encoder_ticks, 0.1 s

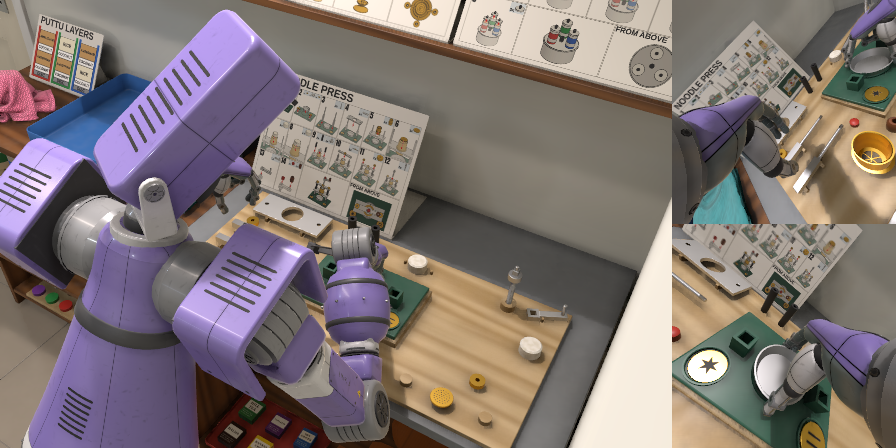R joints 38 18 -25 113 12 -85 24, 489 -103 61, 0 2 -100, 99 14 0, 89, tips 15 -6 125, 24 100 126, 6 96 125, -10 43 56. L joints 45 44 -19 123 48 -85 14, 468 197 159, 0 1 -100, -91 42 0, 47, tips 15 -16 124, 24 -78 125, 6 -77 125, -10 -41 66. Torso joints 472. Base. Camera -414 -585 1100, 65 39 -65, 52 -85 1
2475,2251,1759,3337,2179,1087,2320,89,15,-6,125,24,100,126,6,96,125,-10,43,56,2559,2548,1836,3443,2591,1082,2207,47,15,-16,124,24,-78,125,6,-77,125,-10,-41,66,472,0,0,2048

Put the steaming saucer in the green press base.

2474,2249,1759,3337,2175,1085,2324,89,14,-6,125,24,100,126,6,97,125,-10,42,56,2536,2532,1788,3465,2458,1070,2265,47,15,-16,124,24,-77,126,6,-78,125,-10,-41,66,472,0,0,2048
